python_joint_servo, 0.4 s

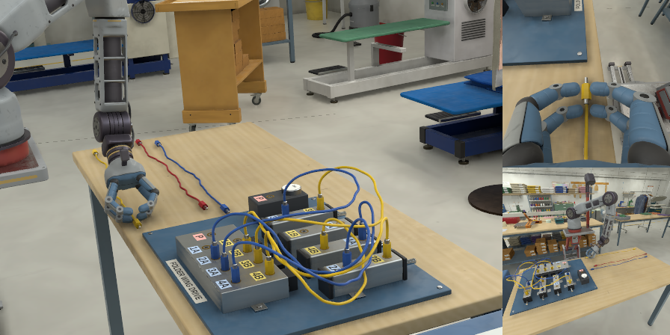R joints -39 66 124 -57 41 -80, 466 57 7, -2 -73 -68, -100 2 1, 12, tips 18 -15 131, 18 13 130, -18 13 131, -18 -13 131. Torso joints 567. Base. Camera 151 -1615 661, 32 89 -31, 93 -36 -7
arm.servo_j([-0.686, 1.147, 2.159, -0.991, 0.721, -1.390])
arm.gripper.move(0.012)
arm.move_thumb(0.018, -0.015, 0.131)
arm.move_index(0.018, 0.013, 0.130)
arm.move_middle(-0.018, 0.013, 0.131)
arm.move_ring(-0.018, -0.013, 0.131)
torso.move(0.567)
base.move(0.000, 0.000, 0.000)

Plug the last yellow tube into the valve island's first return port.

arm.servo_j([-0.687, 1.149, 2.158, -0.992, 0.721, -1.389])
arm.gripper.move(0.000)
arm.move_thumb(0.018, -0.009, 0.131)
arm.move_index(0.018, 0.005, 0.131)
arm.move_middle(-0.018, 0.005, 0.131)
arm.move_ring(-0.018, -0.005, 0.131)
